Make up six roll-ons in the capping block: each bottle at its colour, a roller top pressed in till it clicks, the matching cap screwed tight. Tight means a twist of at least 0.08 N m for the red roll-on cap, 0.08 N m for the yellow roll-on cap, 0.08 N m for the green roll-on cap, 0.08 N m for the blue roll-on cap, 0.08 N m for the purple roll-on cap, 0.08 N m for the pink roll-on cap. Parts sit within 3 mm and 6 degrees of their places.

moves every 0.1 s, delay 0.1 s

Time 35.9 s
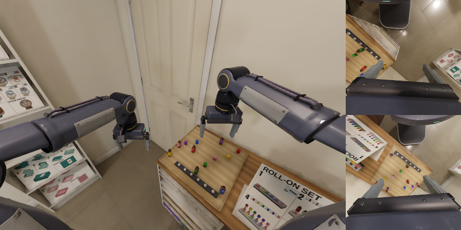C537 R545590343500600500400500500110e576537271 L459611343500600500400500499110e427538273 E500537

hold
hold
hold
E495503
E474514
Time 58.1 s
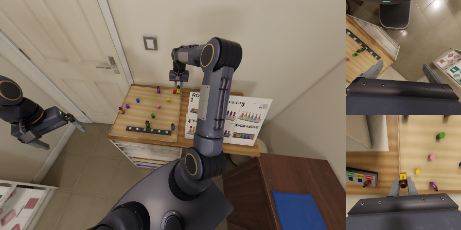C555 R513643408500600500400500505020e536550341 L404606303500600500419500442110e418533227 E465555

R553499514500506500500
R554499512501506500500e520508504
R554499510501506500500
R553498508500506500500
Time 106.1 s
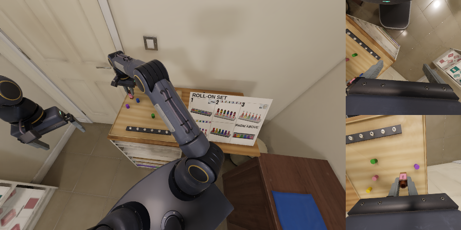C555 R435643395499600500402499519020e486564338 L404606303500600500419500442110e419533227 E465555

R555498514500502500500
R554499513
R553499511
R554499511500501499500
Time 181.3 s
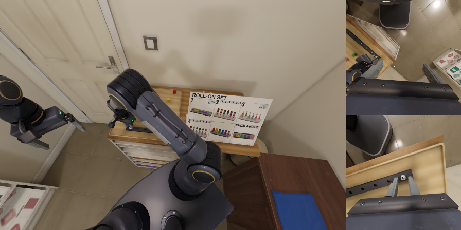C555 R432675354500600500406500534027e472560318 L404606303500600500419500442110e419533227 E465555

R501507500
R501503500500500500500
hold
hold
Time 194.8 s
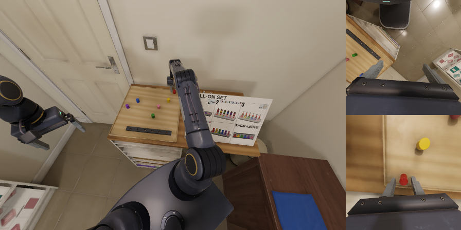C555 R504678437500600500400500494042e514591364 L404606303500600500419500442110e418533227 E465555

hold
hold
R500499499500500500460
R500499499500500500460
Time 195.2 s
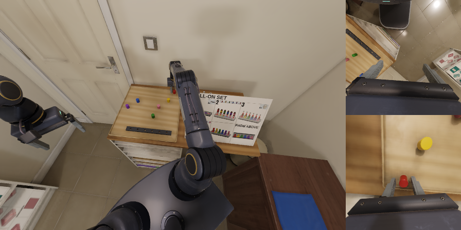C555 R504680437499600500400499493042e515592365 L404606303500600500419500442110e418533227 E465555

R500499498500500500460
R500499498500500500464
hold
hold
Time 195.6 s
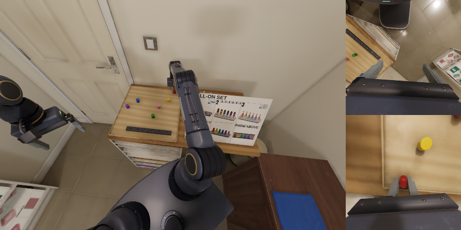C555 R504680437499600500400499493022e515592365 L404606303500600500419500442110e418533227 E465555

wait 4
R500489499501491500500
R501478498501479500500
R501466493500467500500
R503459486500459499500
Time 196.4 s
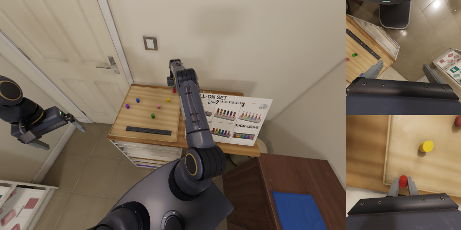C555 R505675437499600500403499478022e515588364 L404606303500600500419500442110e418533226 E465555

R506457477500455499500
R511462469499455500500
R520470464499453500500e520455476
R530479465500453500500
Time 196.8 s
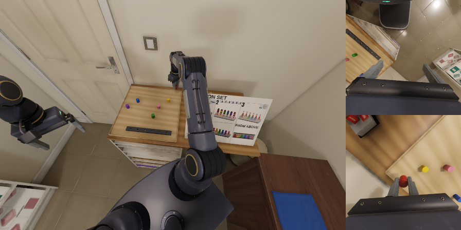C555 R507658428500600500436500423022e521569356 L404606303500600500419500442110e418533227 E465555

R539487478500455500500
R548492491500454500500
R550497503499454500500
R549499510500454500500
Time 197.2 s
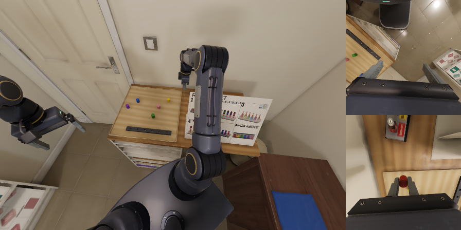C555 R524652419500600500502500400022e534558349 L404606303500600500419500442110e418533227 E465555

R550500513500454500500
R550500511501454499500
R546501503501458500500
R541502496501462500500
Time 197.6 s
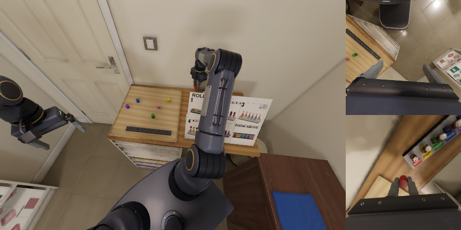C555 R542652423500600499558499418022e546563351 L404606303500600500419500442110e418533227 E465555

R528505492501471500500
R516508490500480500500
R506508493500490499500
R502507497
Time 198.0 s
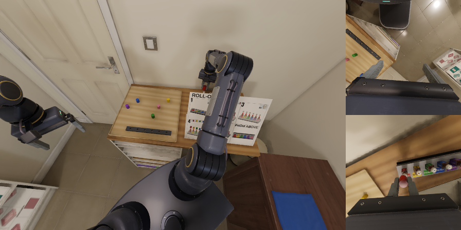C555 R557654422500600500590500457022e554565350 L404606303500600500419500442110e418533227 E465555

R500504499500500500500
hold
hold
hold
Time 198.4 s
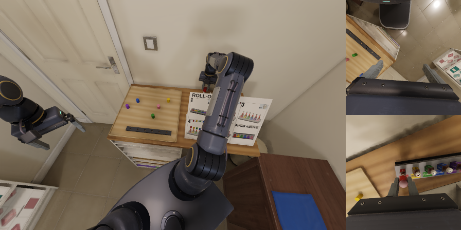C555 R559658421500600500593500462022e555565350 L404606303500600500419500442110e418533227 E465555

hold
hold
R499499499
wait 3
R500502499500495500500
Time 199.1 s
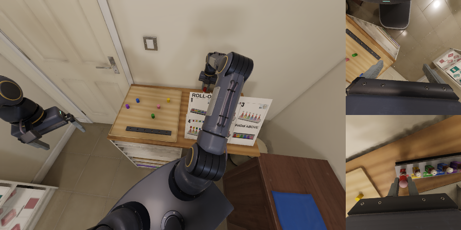C555 R558658421500600500592500462022e555565350 L404606303500600500419500442110e418533227 E465555

R499505499500490500500
R499508499500489500500
R500510499500489500500
R500511499500489500500
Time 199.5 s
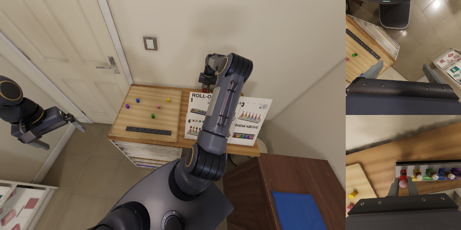C555 R558661421500600499597500475022e555567351 L404606303500600500419500442110e418533227 E465555

R500509499501490500500e507507501
R500505499501494500500e508505500
hold
hold
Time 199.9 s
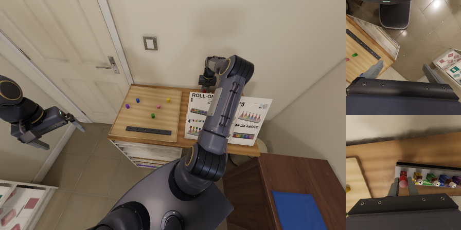C555 R558664421500600500599500486022e558569352 L404606303500600500419500442110e418533227 E465555

hold
R500501498500518500500
R500500498500536500500
R500500498500545500500
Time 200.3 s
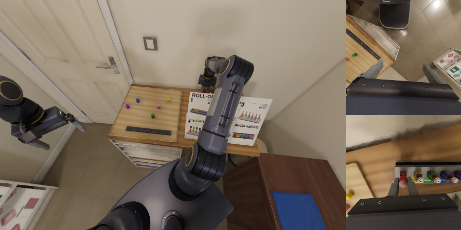C555 R559664421500600500595500468022e557569352 L404606303500600500419500442110e418533227 E465555

R500500498500550500500
R500500498500552500500
R500500498500554500500
R500500498500554500500
